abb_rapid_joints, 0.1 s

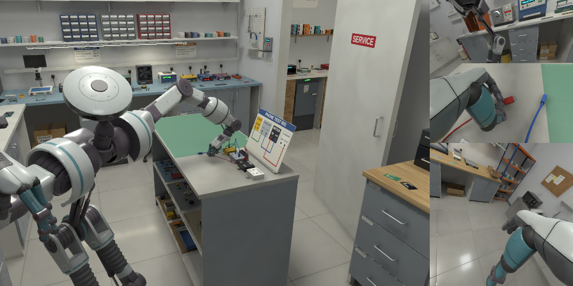R joints 7 82 77 117 97 -112 21, 387 -557 1402, 0 0 -100, 100 0 0, 119, tips 21 -14 152, 30 130 154, 6 130 155. L joints 28 107 -59 68 -38 91 35, 188 868 926, -29 6 -95, 18 98 1, 0, tips 24 -47 133, 28 -66 136, 9 -55 79. Torso joints 475. Base. Camera 996 -939 1825, -37 85 -38, 92 40 0
T_ROB_R: MoveAbsJ [7.3,82.4,76.5,116.6,96.6,-112.4,21.0], vmax, fine, tool0;
T_ROB_R: g_MoveTo 119.0;
T_ROB_R: Set_thumb [21.3,-13.6,151.9];
T_ROB_R: Set_index [29.9,129.6,153.6];
T_ROB_R: Set_middle [5.7,130.2,154.5];
T_ROB_L: MoveAbsJ [27.7,106.6,-59.5,68.2,-38.3,91.0,35.1], vmax, fine, tool0;
T_ROB_L: g_MoveTo 0.0;
T_ROB_L: Set_thumb [24.1,-47.3,133.1];
T_ROB_L: Set_index [28.1,-65.9,135.6];
T_ROB_L: Set_middle [8.7,-55.4,78.8];
Set_torso [474.7];
Set_base [0.0,0.0,0.0];

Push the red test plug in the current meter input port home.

T_ROB_R: Set_thumb [21.2,-13.5,151.9];
T_ROB_L: MoveAbsJ [28.2,107.2,-61.1,69.3,-34.6,89.4,38.4], vmax, fine, tool0;
T_ROB_L: g_MoveTo 0.1;
T_ROB_L: Set_thumb [24.9,-51.6,130.9];
T_ROB_L: Set_index [28.9,-60.9,132.6];
T_ROB_L: Set_middle [8.7,-55.5,78.7];
